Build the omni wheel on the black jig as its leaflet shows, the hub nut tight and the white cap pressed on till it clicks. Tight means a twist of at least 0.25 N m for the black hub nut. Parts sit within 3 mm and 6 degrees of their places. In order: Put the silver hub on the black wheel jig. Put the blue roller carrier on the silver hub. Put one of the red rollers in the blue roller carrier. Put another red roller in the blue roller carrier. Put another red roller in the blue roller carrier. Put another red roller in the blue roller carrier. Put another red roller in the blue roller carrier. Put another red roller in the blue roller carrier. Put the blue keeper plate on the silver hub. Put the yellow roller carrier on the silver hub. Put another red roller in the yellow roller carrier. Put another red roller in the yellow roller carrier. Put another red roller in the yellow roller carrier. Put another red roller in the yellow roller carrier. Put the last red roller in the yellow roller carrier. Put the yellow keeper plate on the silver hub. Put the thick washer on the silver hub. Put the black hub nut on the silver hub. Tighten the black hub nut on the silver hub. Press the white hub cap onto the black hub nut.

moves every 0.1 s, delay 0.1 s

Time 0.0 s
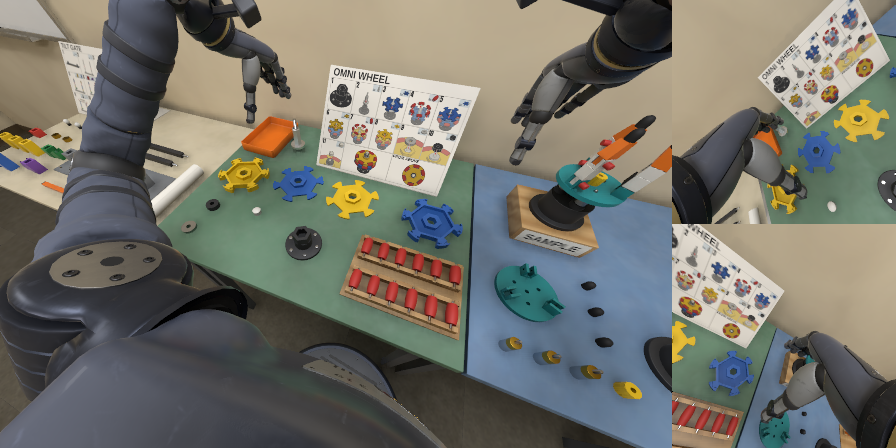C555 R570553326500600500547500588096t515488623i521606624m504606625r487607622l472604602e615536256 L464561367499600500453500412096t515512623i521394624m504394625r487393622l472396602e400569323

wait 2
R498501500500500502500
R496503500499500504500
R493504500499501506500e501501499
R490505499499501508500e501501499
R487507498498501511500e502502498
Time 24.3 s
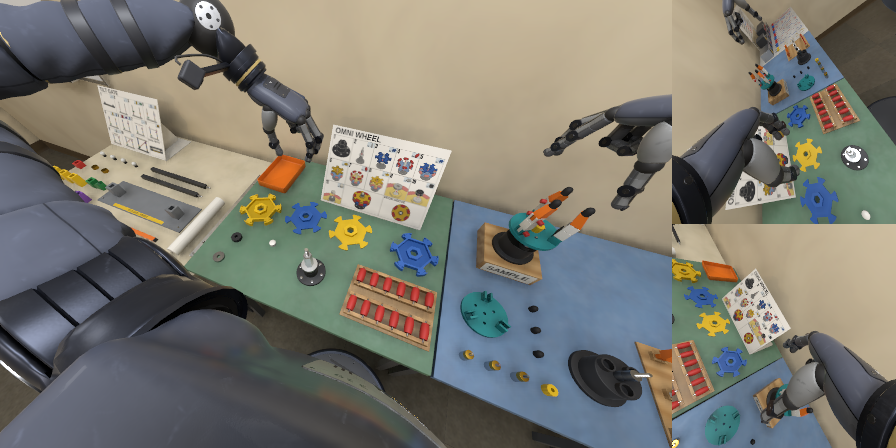C555 R593560312500600500479500598096t515488623i524605624m506606625r490540566l479539560e630555229 L476576346500600500402500518049t515485624i524421626m506421625r490459566l478460559e389526308

R496498499 L496499498 B482499551
B479499561
L497500498 B477499567
B476498571
B475498574
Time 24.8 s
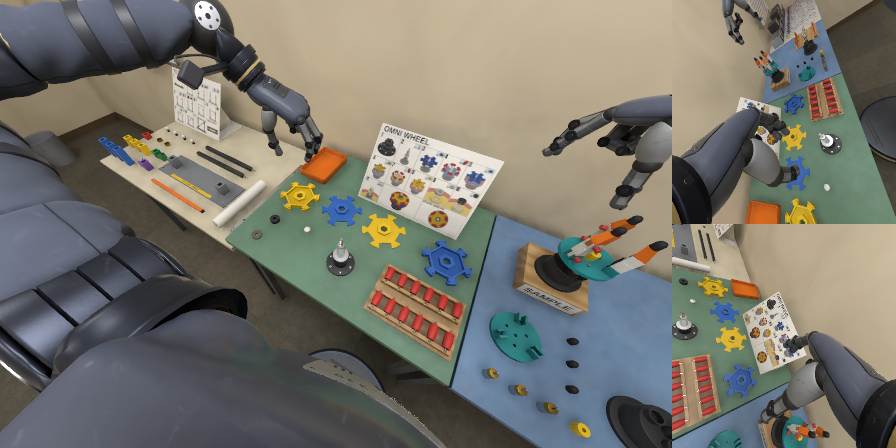C555 R593560313500600500479500598096t515488623i524605624m506606625r490540566l479539560e630555230 L476576346500600500402500518049t515485624i524421626m506421625r490459566l478460559e390527308

B474498572
R499499499 L500499499 B475498568
B478499563
B481499555
L503500501 B484499545
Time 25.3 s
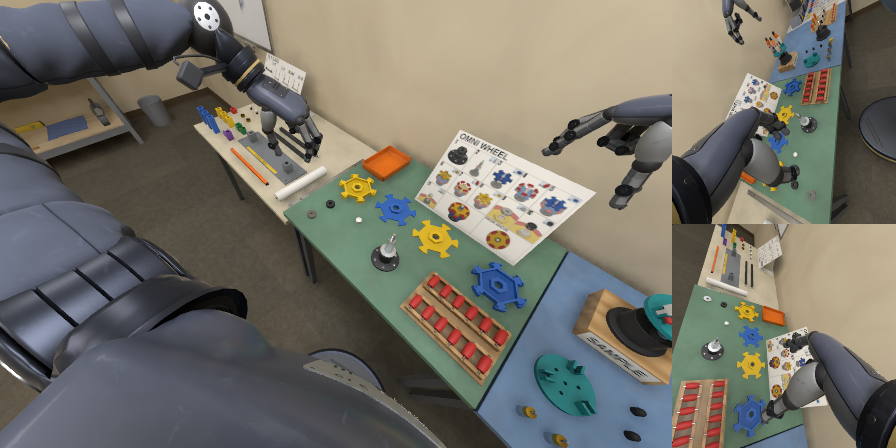C554 R593560313500600500479500598096t515488623i524605624m506606625r490540566l479539560e631555231 L476576346500600500402500518049t515485624i524421626m506421625r490459566l478460559e390527308

B488499534
R503501500 B493500520
L502500501
R503501500 L503500501
hold
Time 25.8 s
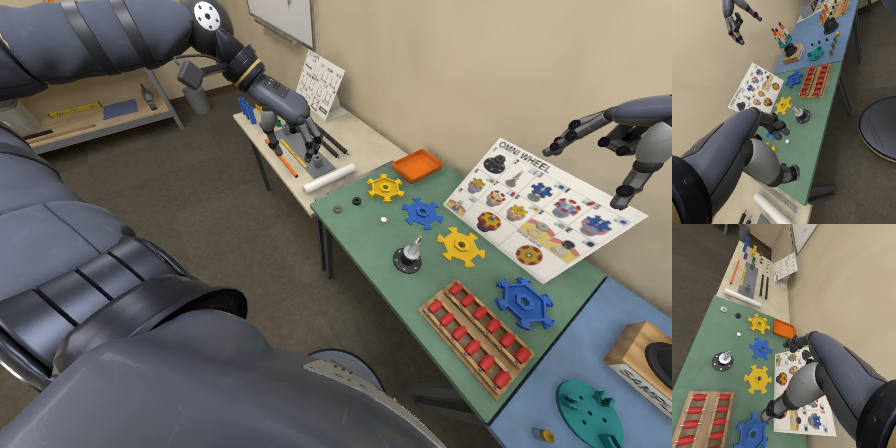C554 R593560313500600500479500598096t515488623i524605624m506606625r490540566l479539560e631555230 L477576346500600500402500518049t515485624i524421626m506421625r490459566l478460559e390527308

R501500500
hold
hold
hold
hold
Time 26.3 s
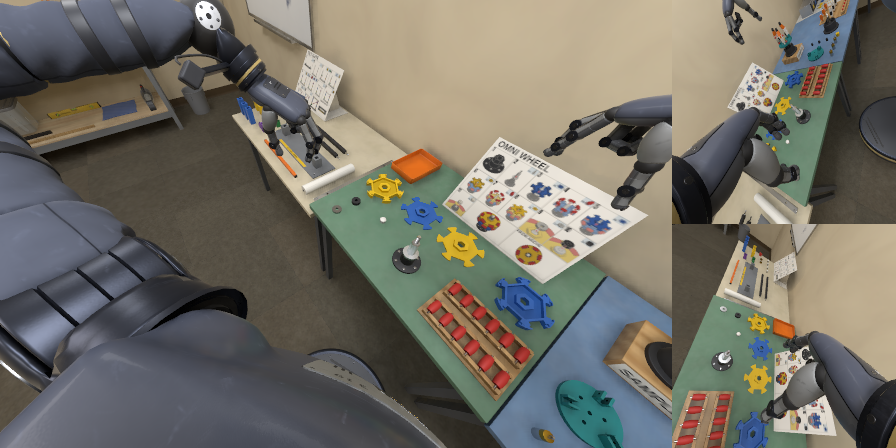C555 R593560312500600500479500598096t515488623i524605624m506606625r490540566l479539560e630555230 L477576346500600500402500518049t515485624i524421626m506421625r490459566l478460559e390526308

R503501500
R512506497
R522513494500501500500t500504501i500493501m500496500
R530525492t500512501i500485501m500488500
R533536492500502500500t500511501i500486501m500488500
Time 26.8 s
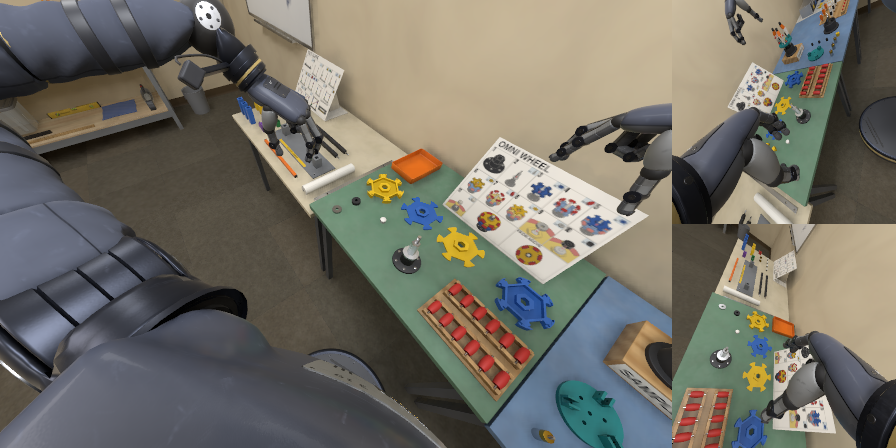C555 R598563311500600500480500598096t515488623i524604625m506606625r490540566l479539560e631557226 L477576346500600500402500518049t515485624i524421626m506421625r490459566l478460559e390526308

R532542493t500513500i500489500m500488500
R530543494500502500500t500511500i500496500m500489500
R527544494t500506500i500496500m500495500
R525545494500502500500t500505500i500497500m500495500
R524546494t500504500i500498500m500499500l500501499
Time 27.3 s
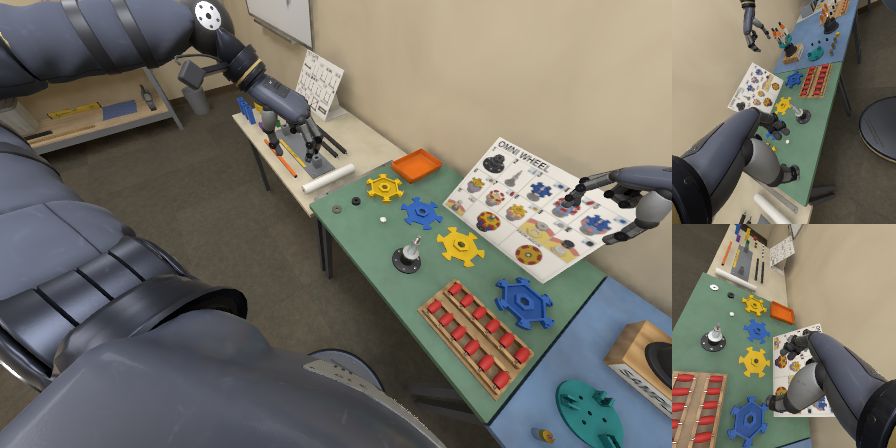C555 R615585307499600500483500599066t515507624i524588626m506587625r490540566l479539560e632566211 L477576346500600500402500518049t515485624i524421626m506421625r490459566l478460559e390526308

R523547495500502499500t500512500i500495500m500495500r500501498l500501498e498509483
R523547495t500503500i500498500m500498500r500501500l500500499e498507485
R522547495500501500500t500498500i500500499r500500501
R521548495500502500500i500502500l501500501
R520548495
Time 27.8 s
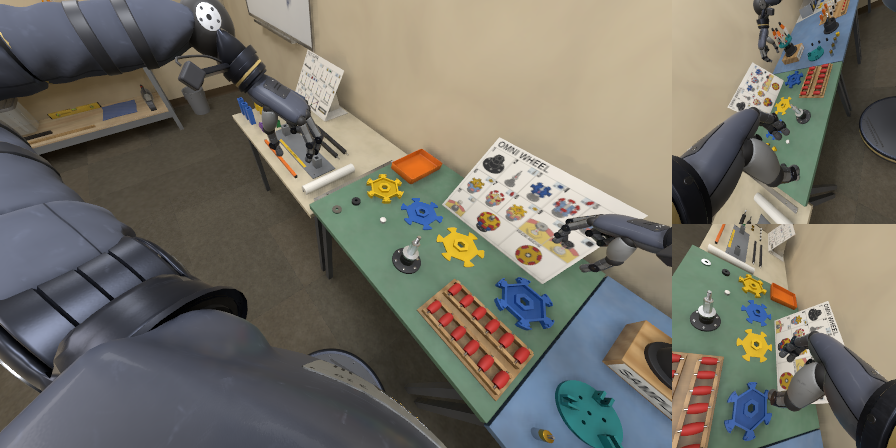C555 R628612305500600500486500599056t515513624i524583625m506584625r490541565l478539559e631571202 L477576346500600500402500518049t515485624i524421626m506421625r490459566l478460559e390526308

R520548495501502500500
R519548496501502500500t500499500
R518549496500502499500
R517549496
R515550497500501500500
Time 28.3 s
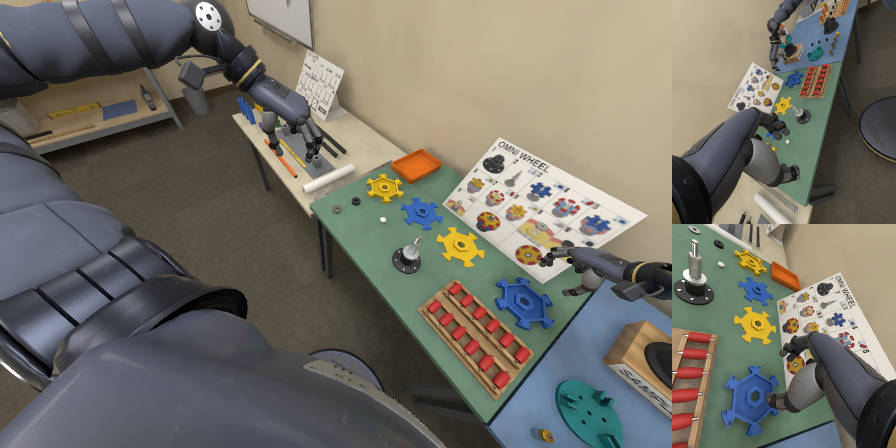C555 R638639302500600500490500599061t515509624i524585626m506584625r490540566l479539560e629579202 L477576346500600500402500518049t515485624i524421626m506421625r490459566l478460559e390526308

R514549497500502500500e494517509
R510545497
R507539498500501499500
R503530499
R500520500
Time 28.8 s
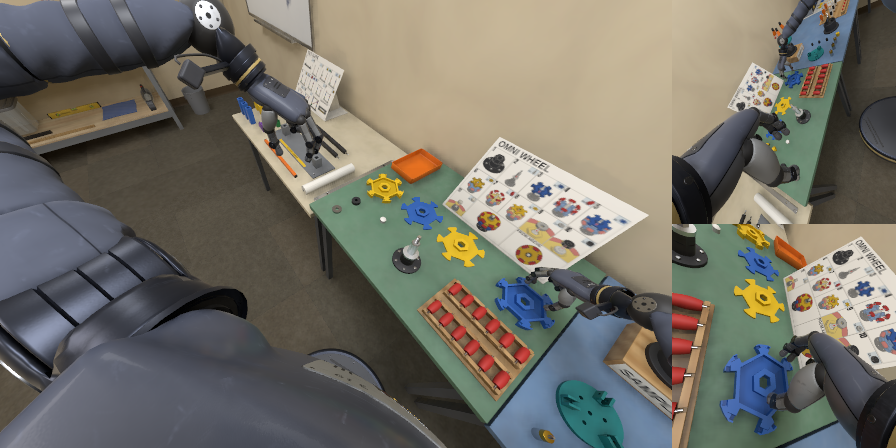C555 R645664301499600500492500600061t515509624i524585626m506584625r490540566l479539560e625589207 L477576346500600500402500518049t515485624i524421626m506421625r490459566l478460559e390526308

R500509500
hold
hold
R500500500
R500502500
R498509499
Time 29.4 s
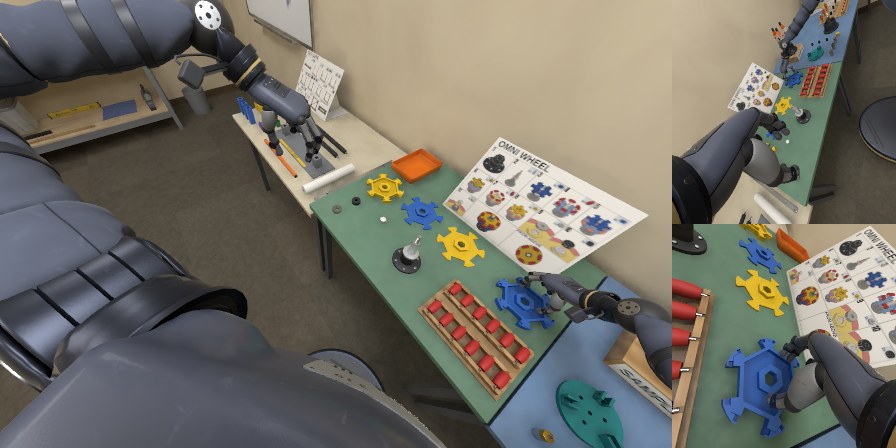C555 R645669301500600500492500600061t515509624i524585626m506584625r490540566l479539560e624592208 L477576346500600500402500518049t515485624i524421626m506421625r490459566l478460559e390526308

R497517497
R498519498
R500515500t500504500i500496500m501496500
R500509500t500512500i500489500m501488500
R500504500t500512500i500489500m500488500
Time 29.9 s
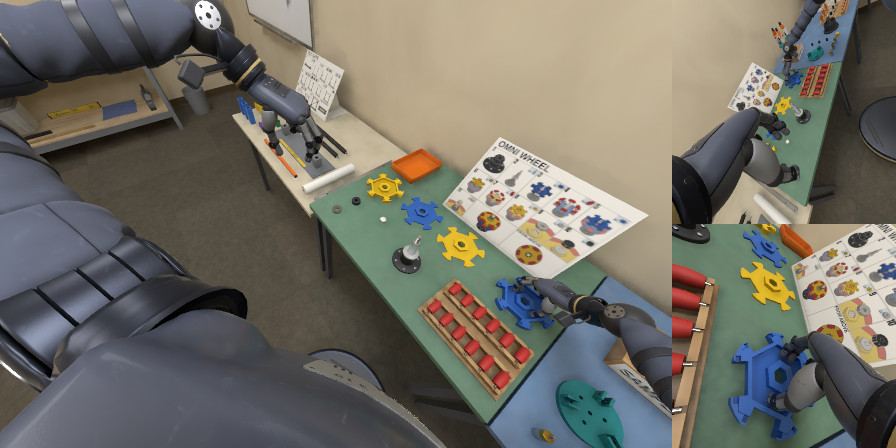C555 R645677300500600500492500600060t515509624i524584626m506584625r490540566l479539560e621596210 L477576346500600500402500518049t515485624i524421626m506421625r490459566l478460559e390526308

Rt500501500i500499500m500499500
Rt500506499i499499499m500498499r500500498l500500499
Rt501515497i499495499m500495498r500500497l500500497
R500498500t501521496i499491498m499491497
R499487501500501500500t501518496m499491497r500500497l501500497
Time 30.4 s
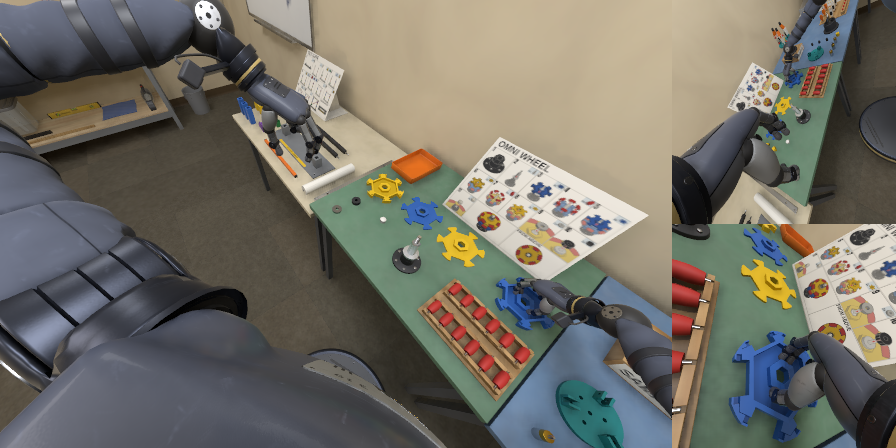C555 R645678300500600500492500600044t515518624i523577625m507577625r490540564l479539558e621597211 L477576346500600500402500518049t515485624i524421626m506421625r490459566l478460559e390526308

R495473502501502500500t501520496i499488498m499487497r500500497l501501498
R483465507501504500500l501501498
R470464513500506500500r500500497l500500498
R462466517500507500500t501521495m500489497l500500498
R460469518500507500500e504492503
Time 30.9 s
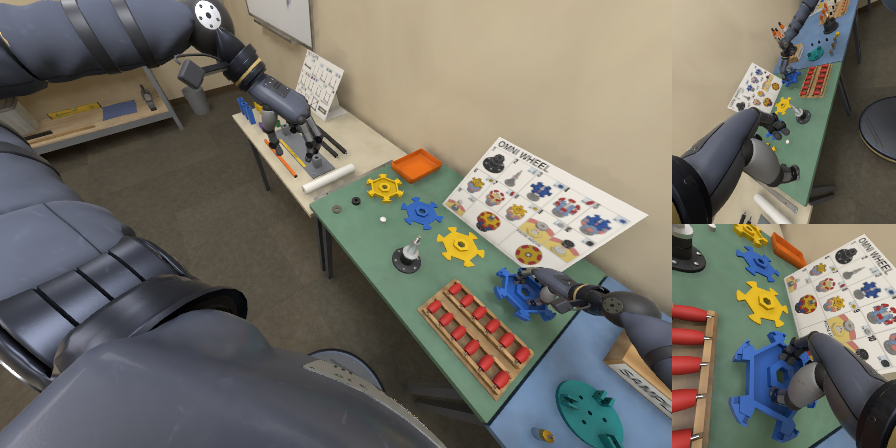C555 R635663304501600500499500600043t515518624i523576625m506575625r490540560l479540554e625590206 L477576346500600500402500518049t515485624i524421626m506421625r490459566l478460559e390526308

R458473518500508501500i500490499r500501497l500501498e501497508
R458474519500508501500
R457476519500507501500
R456476519500507500500r500501499l500501499
R456477520500508500500
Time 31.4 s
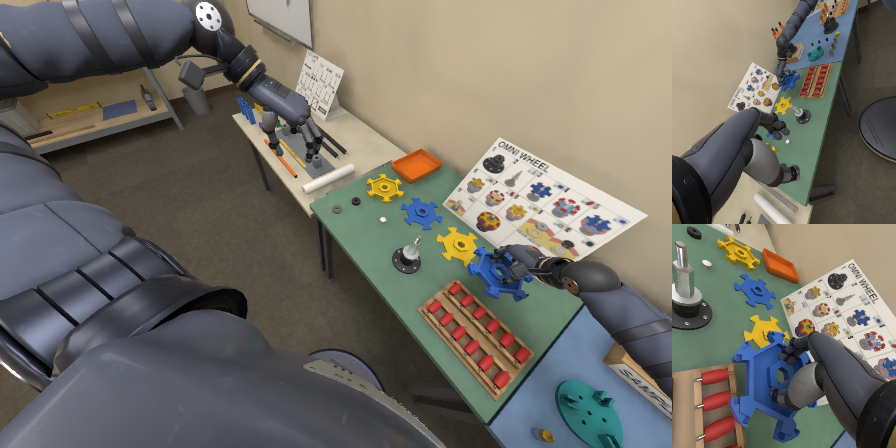C555 R612649314500600500513500599043t515518624i524576625m506576625r490541557l478541552e624590210 L477576346500600500402500518049t515485624i524421626m506421625r490459566l478460559e390526308

R456478520500508500500
R455479520500507500500r499501499
R455480520500507500500
R454481519499507500500e483508540
R454482520500507500500e480506542
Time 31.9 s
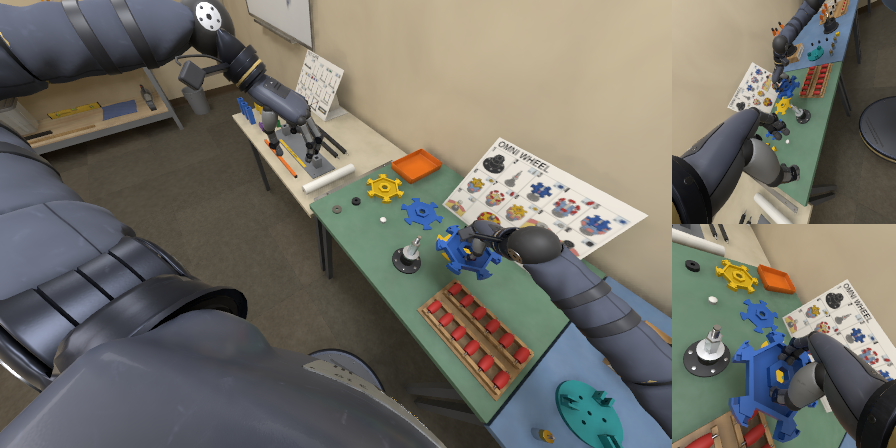C555 R587637325500600500528500596043t515518624i524576625m506576625r490542556l478542551e618597227 L477576346500600500402500518049t515485624i524421626m506421625r490459566l478460559e390526308

R454484521500507500500e475506542
R454489520500507500500e472506541
R459496517500507500500e472506534
R467505513500505500500e474507525
R481511508500503500500e484506512
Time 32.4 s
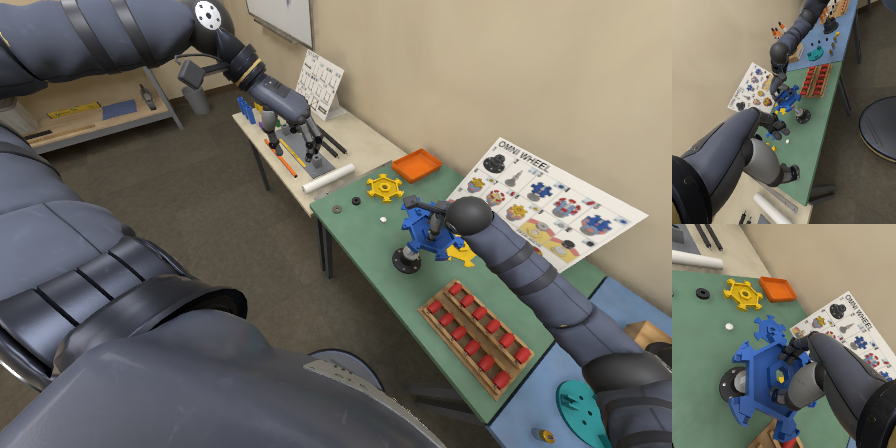C555 R564632336500600500540500592043t515518624i524576625m506576625r490542556l478542551e604600249 L477576346500600500402500518049t515485624i524421626m506421625r490459566l478460559e390526308

R494515502
R500510499
hold
R501499500
hold
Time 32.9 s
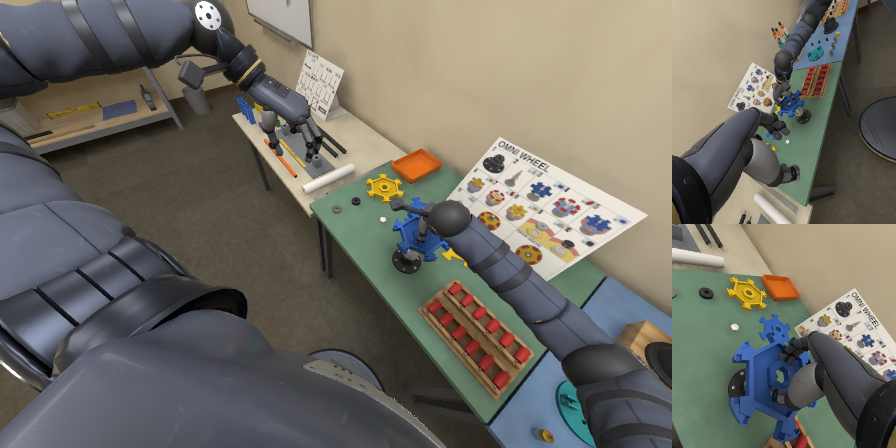C555 R560637337500600500542500591043t515518624i524576625m506576625r490542556l478542551e599603252 L477576346500600500402500518049t515485624i524421626m506421625r490459566l478460559e389526308

R500500500
R500503500
R500507500500500499500
R499509500
R498510500
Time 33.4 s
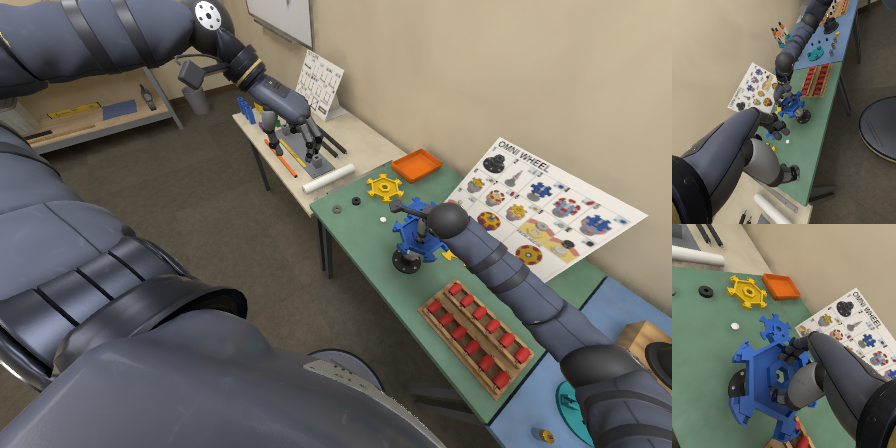C555 R560639337501600500542500591043t515518624i524576625m506576625r490542556l478542551e599603251 L477576346500600500402500518049t515485624i524421626m506421625r490459566l478460559e390526308

R499512500
R499514500
R500513500
R500511500501499499500
R500512499
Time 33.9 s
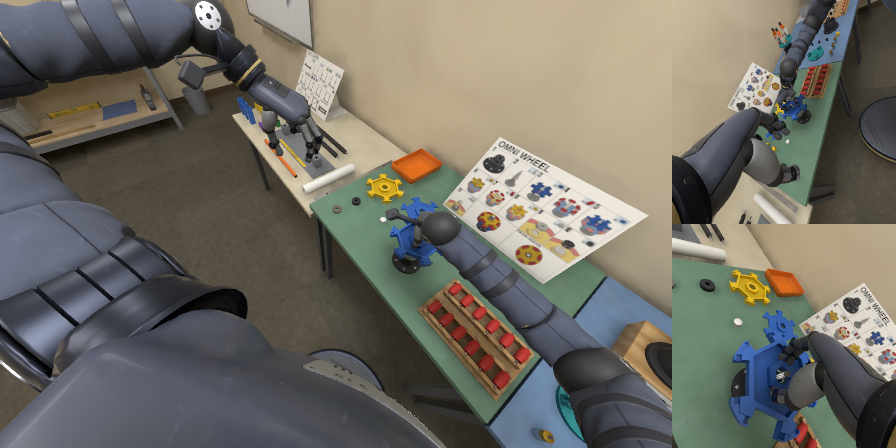C555 R560646338501600500542499591043t515518624i524576625m506576625r490542556l478542551e598606250 L477576346500600500402500518049t515485624i524421626m506421625r490459566l478460559e390526308

R500514499500500500500
R500519500
R500523500
R500522499e497504497
R500517500e498503499
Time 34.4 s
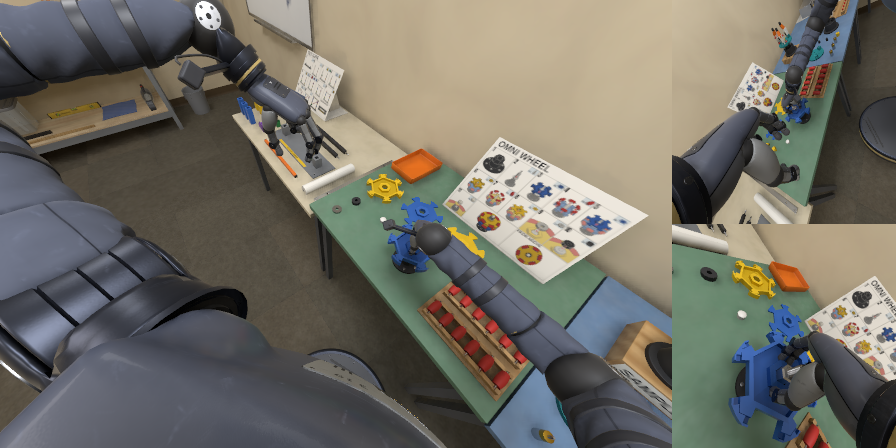C555 R560657337501600500541499591043t515518624i524576625m506576625r490542556l478542551e596609248 L477576346500600500402500518049t515485624i524421626m506421625r490459566l478460559e390526308

R500513500e498503499
R499510499
hold
R500501499
hold
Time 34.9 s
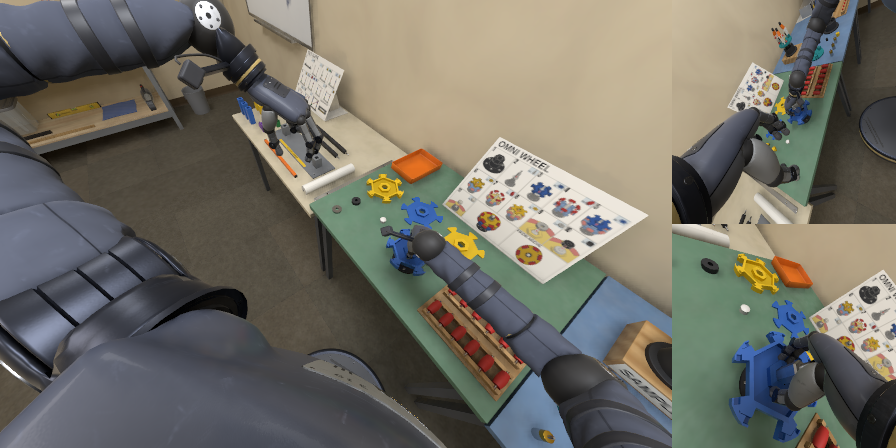C555 R560662337501600500541499591043t515518624i524576625m506576625r490542556l478542551e595610247 L477576346500600500402500518049t515485624i524421626m506421625r490459566l478460559e390526308

hold
R500500500t501511499i499495499m500494499
R500499500t500499500i500499500m500499500
Rt500498500i500502500m500501500
R500497500t500498500i500503500m500503500
R500486499t500497500i500504500m500504500
R500472499t500492500i500507500m500508500r500499502l500499501
R500459500t500493500m500506500r501497503l500500503
R500451500500499500500r500499506l500499504e510484510
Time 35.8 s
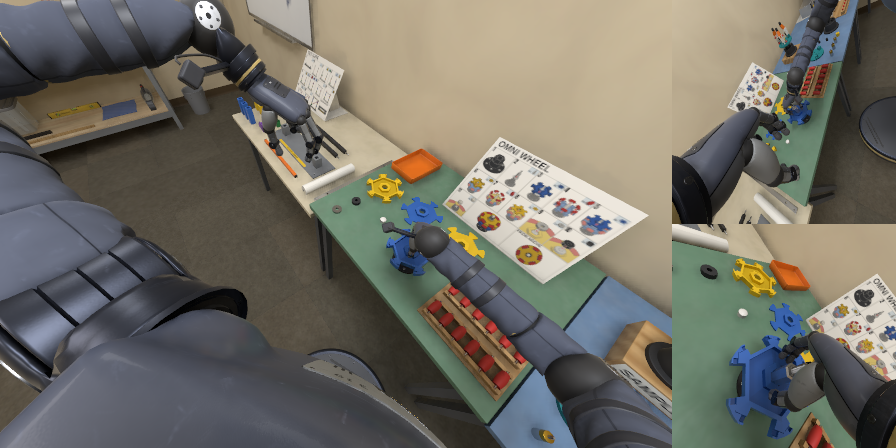C555 R560656337501600501541499591053t515513624i524581626m506581626r490542556l478542551e596609248 L477576346500600500402500518049t515485624i524421626m506421625r490459566l478460559e390526308

R501453496500495500500t500499500r500499504e515481506
R503461491499490500500t500506500i500496500m500495500r500500507l501498506
R507476480499486500500t500513500i500488500m500488500
R510492471500483500500t500513500m500488500
R511505467500482501500t500503500i500496500m500496500
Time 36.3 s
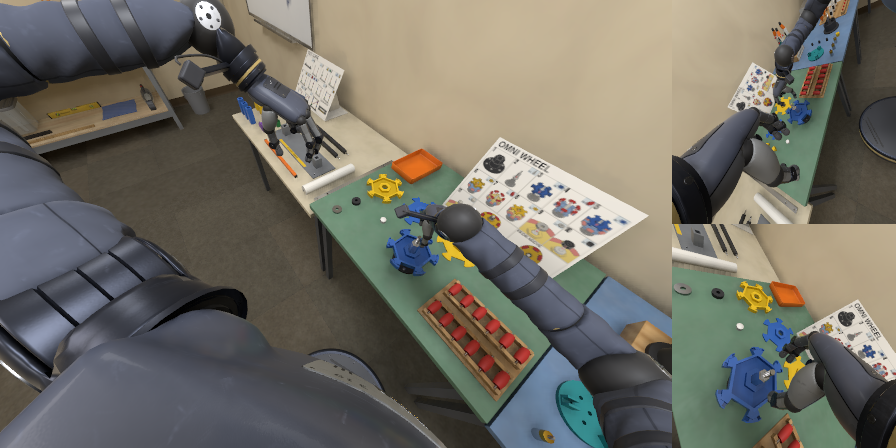C555 R562634333502600501528499596052t515514624i524580626m506580626r490540565l479539559e605601247 L477576346500600500402500518049t515485624i524421626m506421625r490459566l478460559e390526308

R511511468499482501500t501505499i500498499m500497499r500500499l500500499
R510515469499482501500t500501500i500496500m500496500r500501500l501500500
R509517471500482500500t500503500m500496500
R509520472500482500500t500500501i499500500m500499500
R509521472499482501500t501510498i499496499m500495498r500500498l500500499
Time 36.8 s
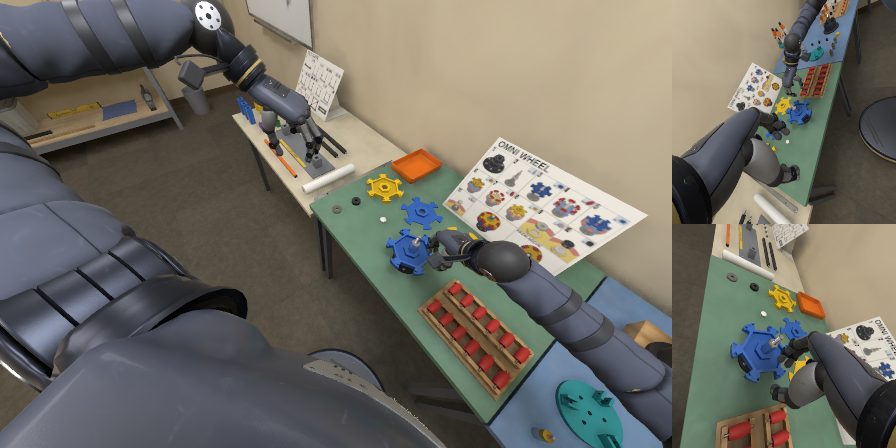C555 R567640315501600501494499600034t515522624i524571625m506571625r490540566l479539560e617598227 L477576346500600500402500518049t515485624i524421626m506421625r490459566l478460559e390526308

R509522473499483501500t500502500i500499500m500499500r500499500l499500500
R509523474500483501500t500505499i500496500m500497500r500500499
R508526476500482500500t499497501i501501501m500502501r500500501l500500501
R507527479500482500500
R505528485499484500500t500497501i500501500
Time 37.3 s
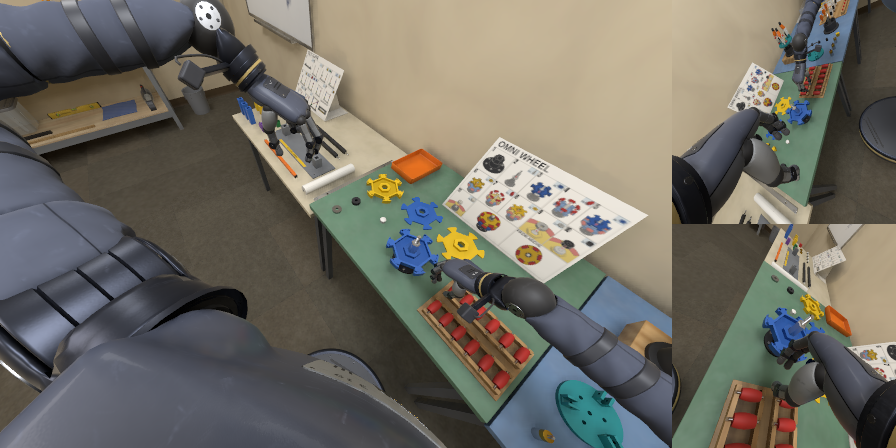C555 R572653301500600501461500592027t515527624i523568625m506568625r490540565l478539560e623593212 L477576346500600500402500518049t515485624i524421626m506421625r490459566l478460559e390526308

R504527491499487500500
R502523496500493501500
R500518498
R499511499
hold
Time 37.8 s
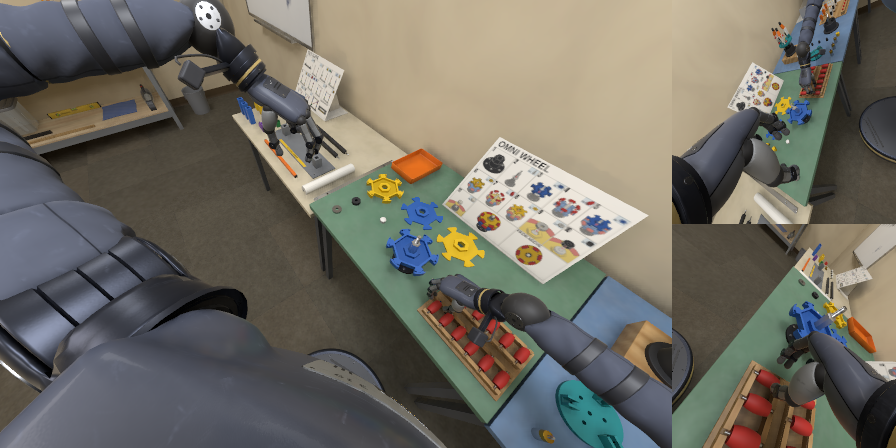C555 R573666296500600500444500583031t515524625i523569625m506570625r490540566l479539560e623593210 L477576346500600500402500518049t515485624i524421626m506421625r490459566l478460559e390526308

hold
hold
R499508498500499500500
R499517497e498503502
R499518497
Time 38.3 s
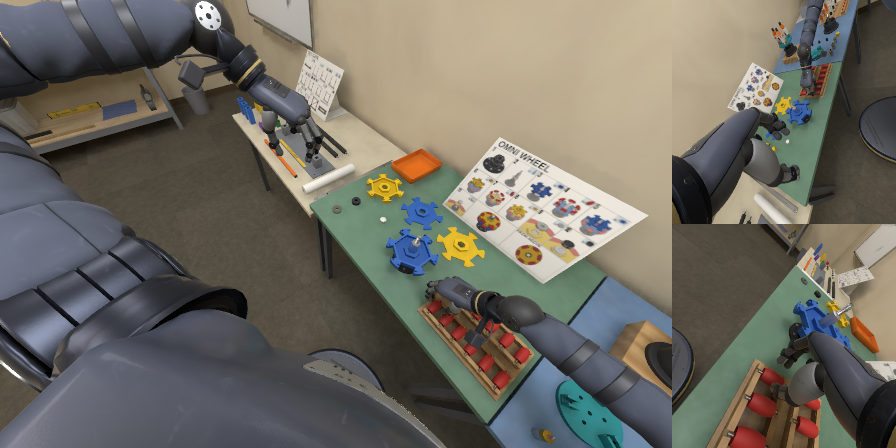C555 R573670295499600500443500582031t515524625i523569625m506570625r490540566l479539560e623594210 L477576346500600500402500518049t515485624i524421626m506421625r490459566l478460559e390526308

R500514499t500506500i500496500m500496500
R500509500t500512500i500489500m500489500
Rt500506499i500498500m500498500r500500499l500500499
R500501500t500501500i500498500m500498500r499500500
Rt500507498i500498499m500498499
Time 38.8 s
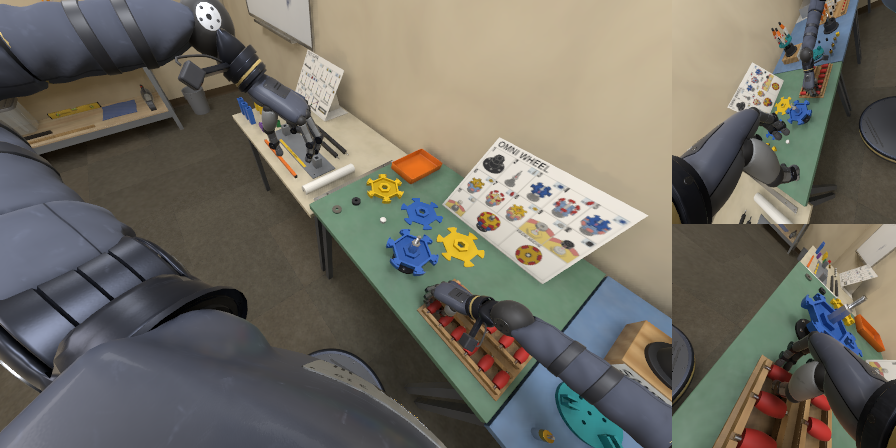C555 R573675295499600500443500582021t515529625i524564626m506565626r490540566l479539560e621596211 L477576346500600500402500518049t515485624i524421626m506421625r490459566l478460559e390526308

Rt501512497i499494499m500494498r500500498l500500498
R500498500t501517495i499492498m499492497r500500497l501500497
R500487500
R497474502499500499500r500500497l501501497
R485466508498500498500m500492497r500500497
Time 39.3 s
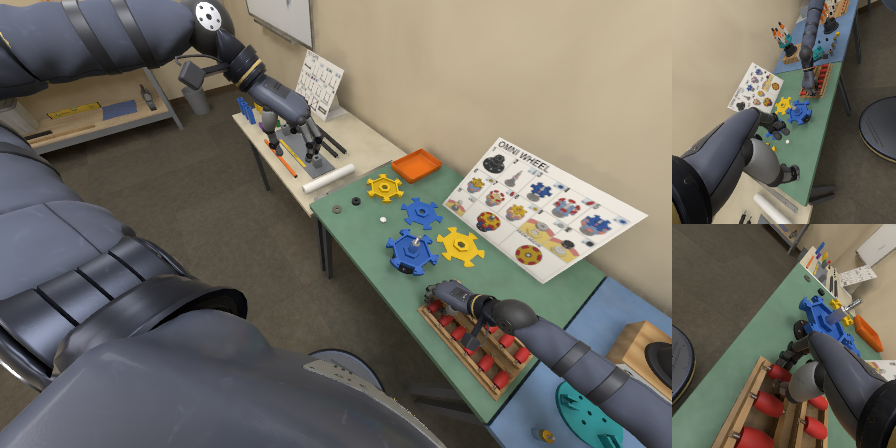C555 R572672295500600500443500582019t515530624i524564626m506564625r490540563l479539557e622595211 L477576346500600500402500518049t515485624i524421626m506421625r490459566l478460559e390526308

R472465514496500497500l500500498
R463470520495499496500r500501497l500500498
R459477525494499496500
R459483531494500496500r500501497l500501498
R463485536495500496500e475504557
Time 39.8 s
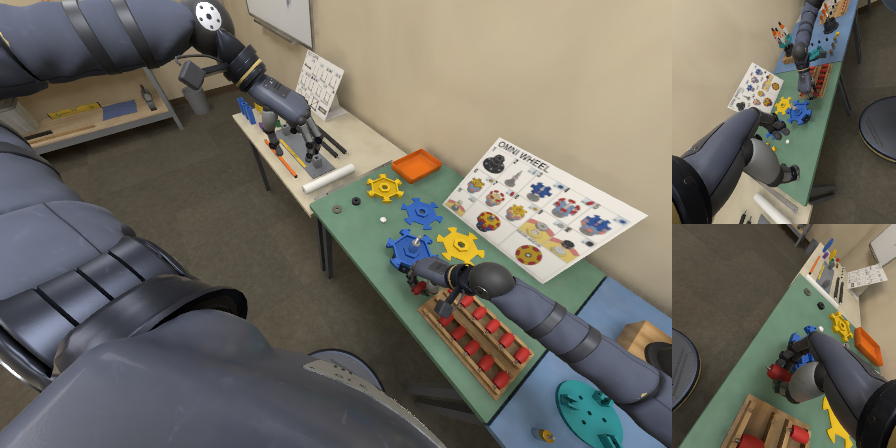C555 R555656305506599491443511581019t515531624i524564626m506564625r490541559l479540553e618597226 L477576346500600500402500518049t515485624i524421626m506421625r490459566l478460559e390526308

R470487542495499497500e473497557
R478490547495499497500r500501498l500501498
R489493550495500496500
R498495552495500496500
R506497552496500497500
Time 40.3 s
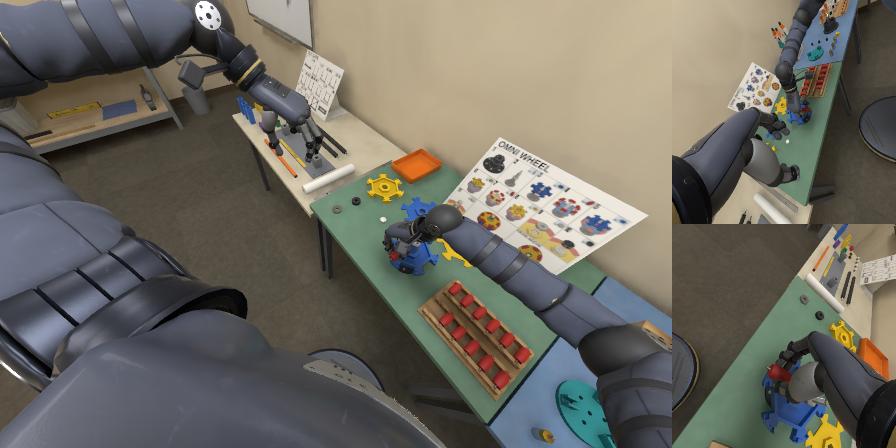C555 R544650330513597481444523579018t515531624i524564626m506564625r490542556l478542551e603595256 L477576346500600500402500518049t515485624i524421626m506421625r490459566l478460559e390526308

R512501550496500497500
R514508542496499496500
R511514531497499497500
R507518517
R504517505
